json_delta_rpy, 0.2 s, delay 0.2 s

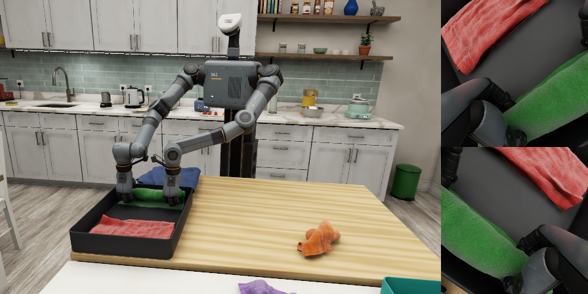R 582 -239 823, -57 -21 -80, 75 28 -61, 16, tips 18 32 123, 25 64 124, 6 65 124, -14 61 121. L 530 -65 825, -55 -19 -81, -76 -29 58, 15, tips 17 -29 124, 25 -60 124, 6 -62 124, -13 -57 121. Base. Camera 1446 574 1388, -88 -39 -28, -42 91 3

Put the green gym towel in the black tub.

{"right": {"position": {"x": 0.4, "y": -0.1, "z": -0.4}, "rotation": {"roll": 0.1, "pitch": 0.5, "yaw": -0.1}, "grip": 0.01}, "left": {"grip": 0.01}}
